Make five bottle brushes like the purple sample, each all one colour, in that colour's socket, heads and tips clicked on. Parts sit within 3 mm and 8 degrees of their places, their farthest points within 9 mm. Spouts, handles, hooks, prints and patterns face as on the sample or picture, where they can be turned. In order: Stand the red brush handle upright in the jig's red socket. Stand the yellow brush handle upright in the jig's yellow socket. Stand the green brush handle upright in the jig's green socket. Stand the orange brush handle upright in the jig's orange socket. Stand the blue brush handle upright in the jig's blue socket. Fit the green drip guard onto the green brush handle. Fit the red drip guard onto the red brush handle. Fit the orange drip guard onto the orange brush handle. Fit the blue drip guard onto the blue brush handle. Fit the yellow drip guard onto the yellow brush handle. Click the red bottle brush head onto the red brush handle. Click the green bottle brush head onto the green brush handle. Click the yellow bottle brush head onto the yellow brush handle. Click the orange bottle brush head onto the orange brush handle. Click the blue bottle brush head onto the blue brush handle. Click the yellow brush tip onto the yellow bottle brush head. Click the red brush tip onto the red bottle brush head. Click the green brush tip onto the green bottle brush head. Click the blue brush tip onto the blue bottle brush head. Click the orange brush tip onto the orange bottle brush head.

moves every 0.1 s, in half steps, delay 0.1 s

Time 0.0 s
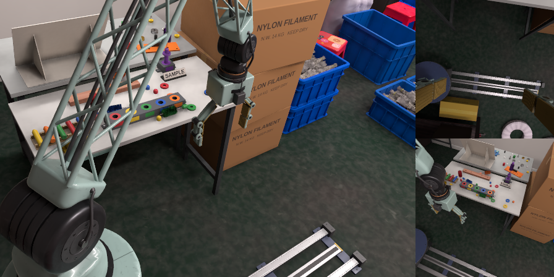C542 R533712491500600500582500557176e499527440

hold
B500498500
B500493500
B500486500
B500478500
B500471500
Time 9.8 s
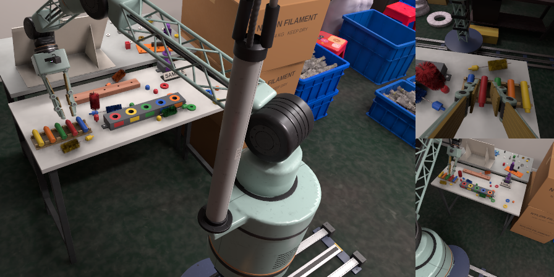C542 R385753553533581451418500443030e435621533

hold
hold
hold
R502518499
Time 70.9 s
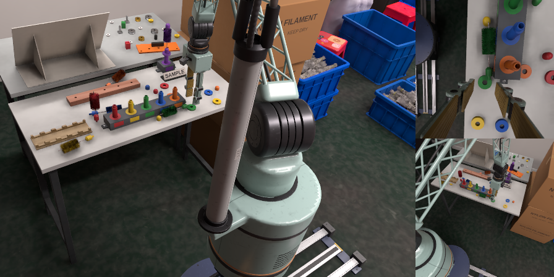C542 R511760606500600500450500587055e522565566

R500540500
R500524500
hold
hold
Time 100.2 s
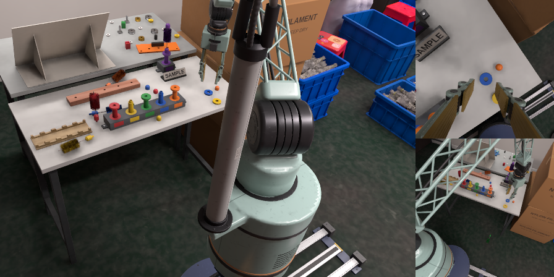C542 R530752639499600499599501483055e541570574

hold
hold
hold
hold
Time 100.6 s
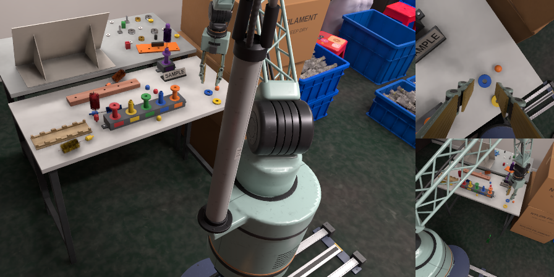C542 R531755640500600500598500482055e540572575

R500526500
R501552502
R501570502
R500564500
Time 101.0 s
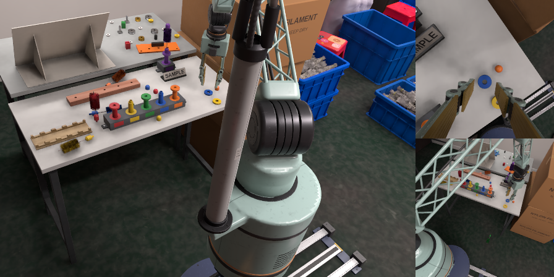C542 R531757639500600500598500482055e540575577

R500542500
R500524500
R500506500
hold
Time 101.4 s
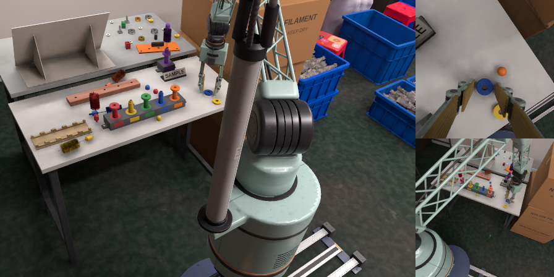C542 R531769640500600499598500482056e539583580

hold
hold
R500500500500500500481
hold
hold
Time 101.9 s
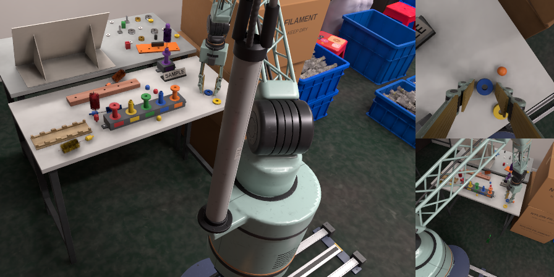C542 R531769640500600500598500482055e539583580

hold
hold
hold
hold
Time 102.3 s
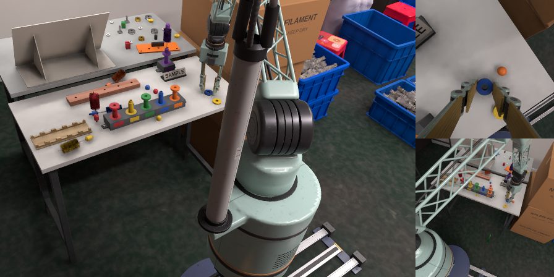C542 R531769640500600500598500482041e539583580

R500500500500500500494
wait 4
R500482500
R497462499
R488438490
R472428481
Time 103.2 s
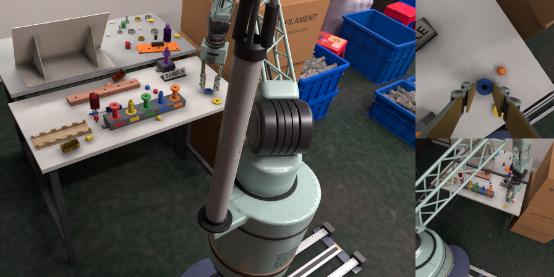C542 R531766640500600500598500482041e539580579

R451426465
R432432453
R420442444
R417446441
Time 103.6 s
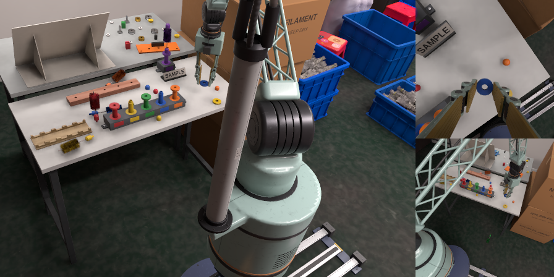C542 R522751633500600501598500482041e534567570

R417448441496500501500
R417450441
R414454440
R413460438
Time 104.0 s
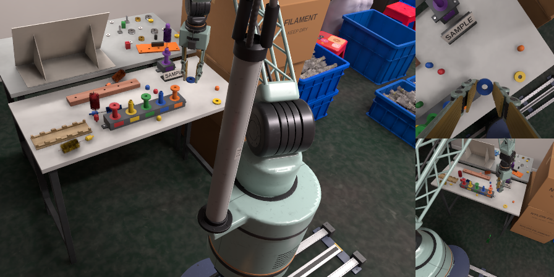C542 R505740621501600502598500482041e523556560

R411472437
R410484435
R415500442
R426512450
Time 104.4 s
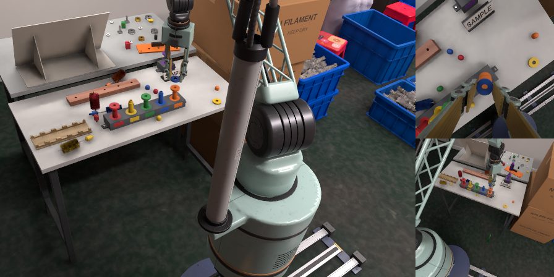C542 R487734608501600501598499482041e511549550

R448526464
R468530476
R485526488
R494516496
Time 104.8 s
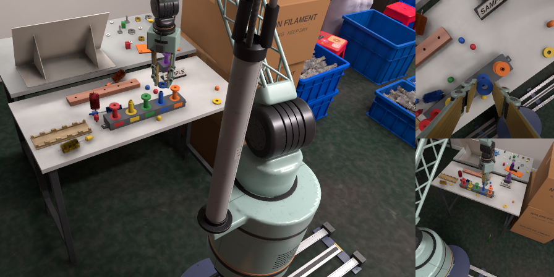C542 R476738600501600500598499482041e502551547

R497508499
hold
hold
hold
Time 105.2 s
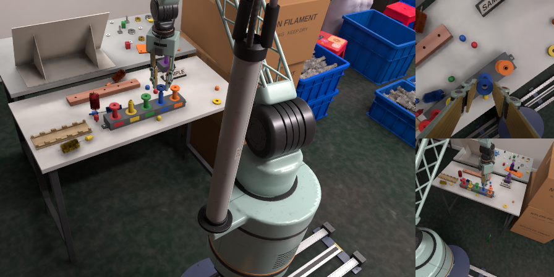C542 R475740599500600500598500482041e501553548

R501510502
R501522502
R501530502
R500526500
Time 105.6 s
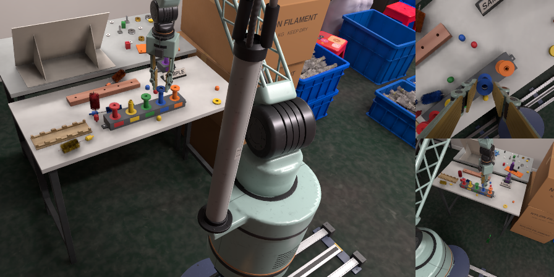C542 R475743600500600500598500482041e501554550

R500518500
R500514500
R500508500
hold
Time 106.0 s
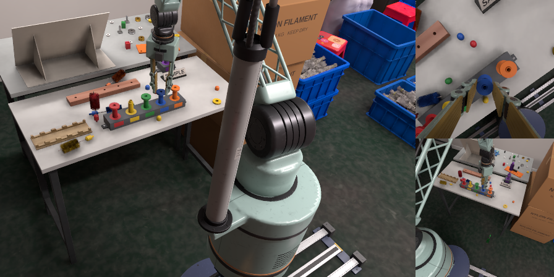C542 R475747600500600500598500482041e500557552

hold
R500502500500500500514
hold
hold
hold
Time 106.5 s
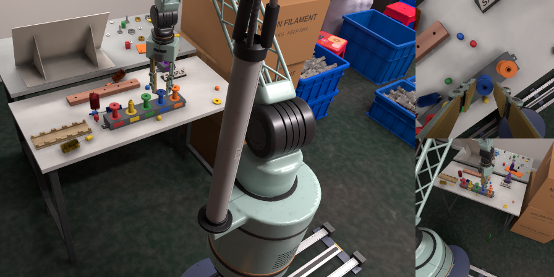C542 R475747600500600500598500482054e500558552

hold
hold
R500482500
R505466502
R529456509
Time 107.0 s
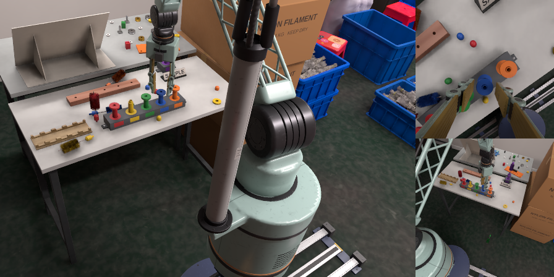C542 R475746600500600500598500482056e500557551

R553462517501500502500
R578472527
R593484532
R600496536498500501500
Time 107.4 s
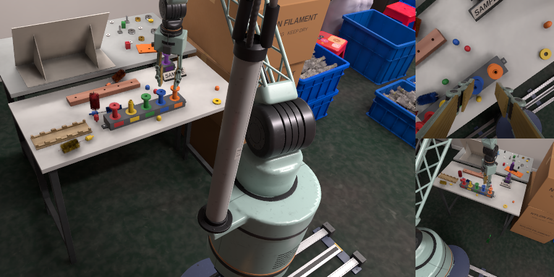C542 R484738603499600501598501482055e509550550

R602504533
R600508534
R598514535
R596522535
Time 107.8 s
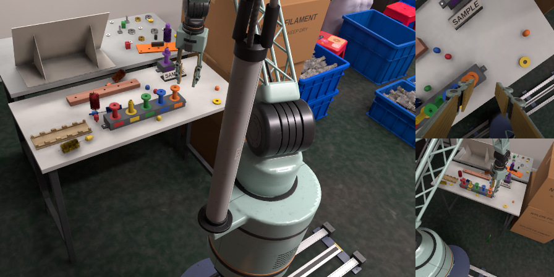C542 R505738610497600500598502482055e524550556

R595530533
R593534532
R592534530
R583536529502500495500
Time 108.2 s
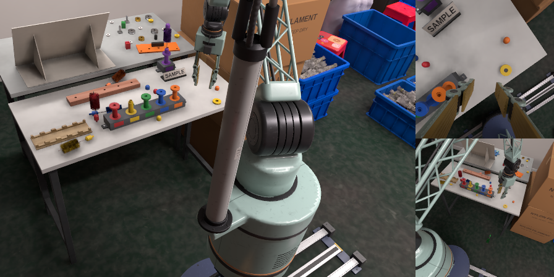C542 R524744617497600499598502482055e537555563

R568538524
R547536517
R532530512
R517524505
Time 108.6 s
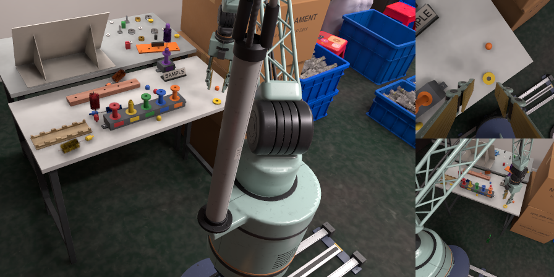C542 R539751622498600499598501482055e546561569

R505516502
R500506500
hold
hold
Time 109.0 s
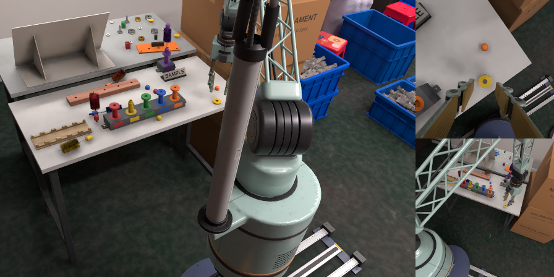C542 R541755623499600500598501482055e547564571

hold
R500526500
R500552500
R498570501
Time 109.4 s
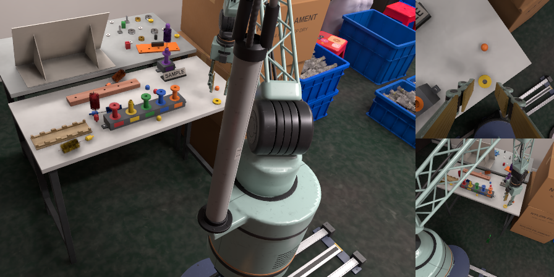C542 R541756623500600500598500482055e547565571

R498562501
R500542500502500499500
R501522502
R500506500
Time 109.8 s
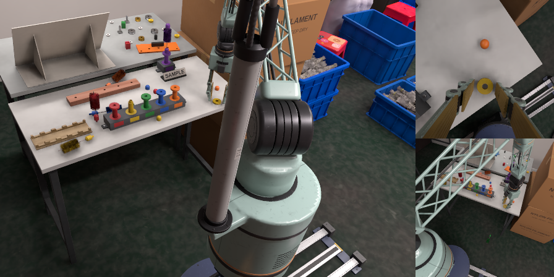C542 R541769623500600500598500482056e546575577

hold
hold
hold
R500500500500500500481
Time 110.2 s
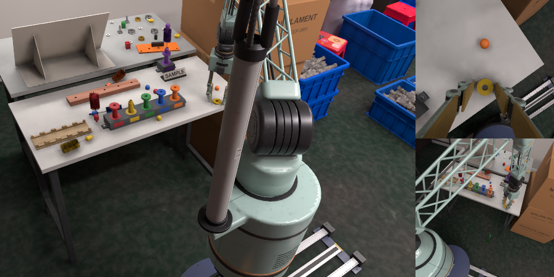C542 R541769623500600500598500482055e546576578

hold
hold
hold
hold
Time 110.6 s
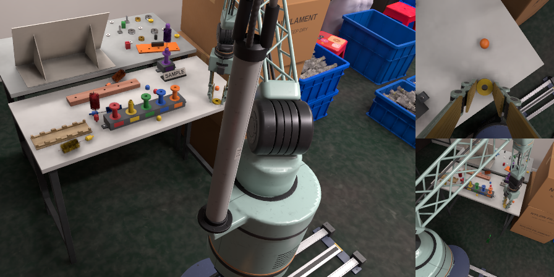C542 R541769623500600500598500482042e546576578

hold
R500500500500500500494
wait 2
R500480500
R497460499
R486436492
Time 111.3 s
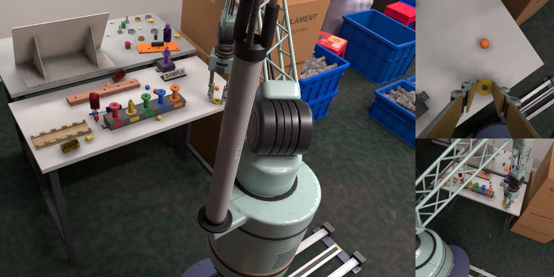C542 R541768623500600500598500482041e546575577

R469430484
R443426472
R424432466
R408442459
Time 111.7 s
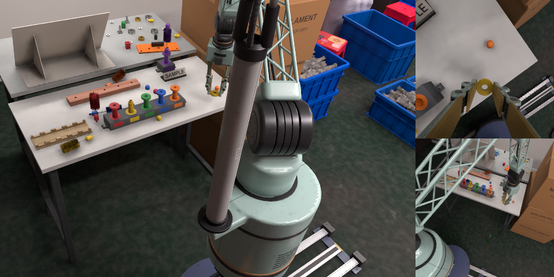C542 R535754620500600501598500482041e542563569

R405448456
R403454455
R401458455
R401460455
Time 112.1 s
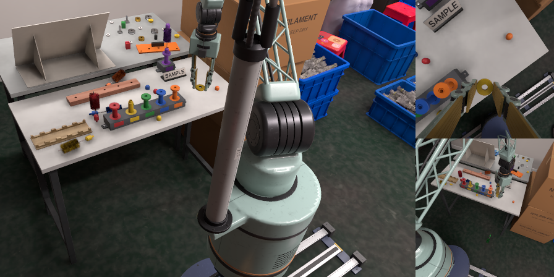C542 R516743611501600501598499482041e528553559

R400462454
R400466454
R398472454
R396478453
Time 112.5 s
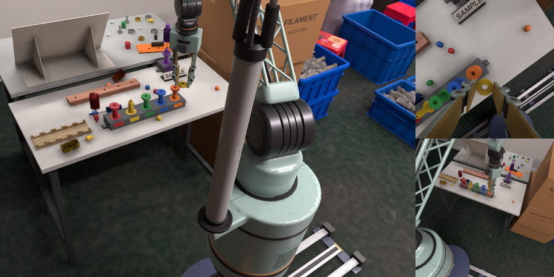C542 R496735602501600501598499482041e515546549

R393484452
R393492452
R393498452
R393506452
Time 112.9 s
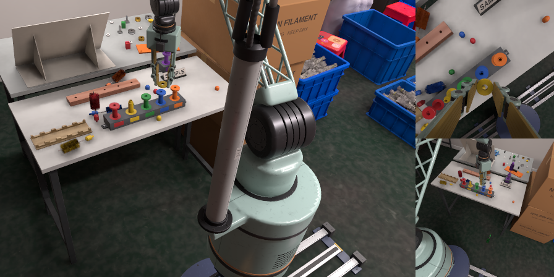C542 R474731592501600501598499482041e501544540

R396512453
R406522458
R421528465
R444532474
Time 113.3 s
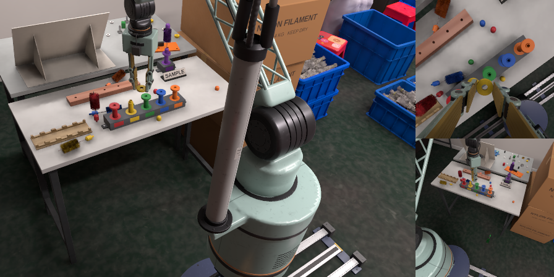C542 R455733584502600501598499482041e487547534

R464530483
R483526494
R493518498
hold
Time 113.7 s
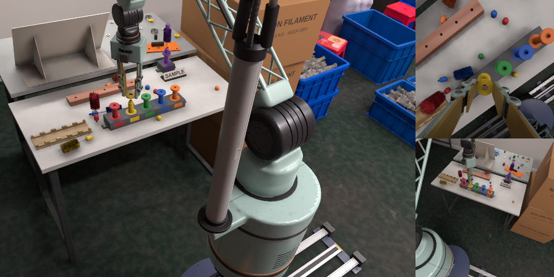C542 R444739579501600500598499482041e480552534

R500504500
hold
hold
R501510502
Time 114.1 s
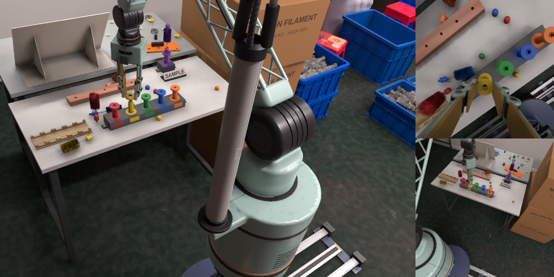C542 R444740579500600500598500482041e480552534

R501520502
R501528502
R500526500
R500520500
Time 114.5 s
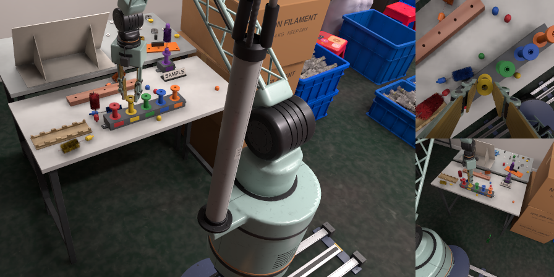C542 R444744579500600500598500482041e479555536

R500514500
R500508500
hold
hold
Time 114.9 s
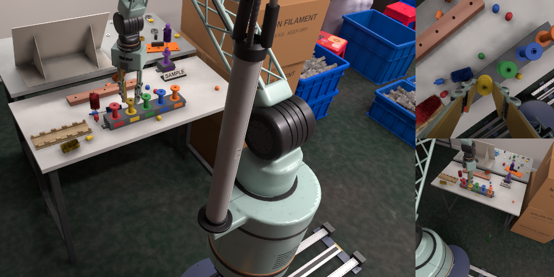C542 R444747579500600500598500482041e478557537

hold
R500502500500500500513
hold
hold
hold
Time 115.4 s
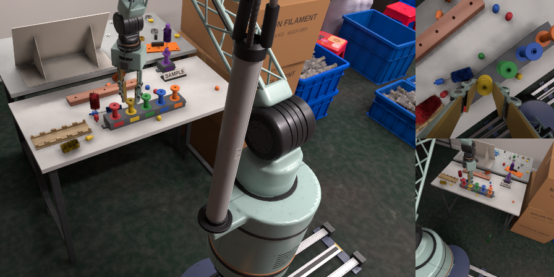C542 R444747579500600500598500482043e478557537

hold
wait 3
R500484500
R497466499
R490444495504500501500
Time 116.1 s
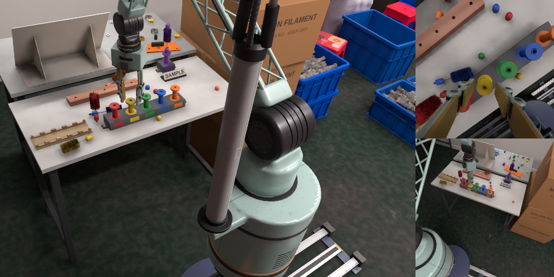C542 R444746579500600500598500482054e478557537

R476432492510500498500
R458426485514500497500
R441426479514500497500
R432432476515500495500
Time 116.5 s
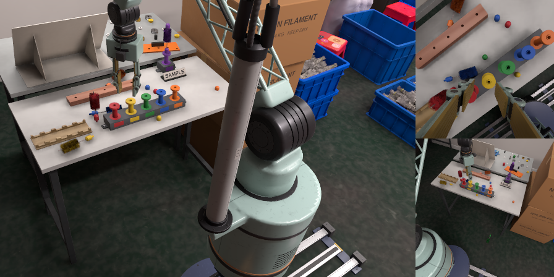C542 R440733577500600506598501482054e479547527

R427436475515500495500
R420444474516500496500
R420454474514500497500
R422476473514500497500
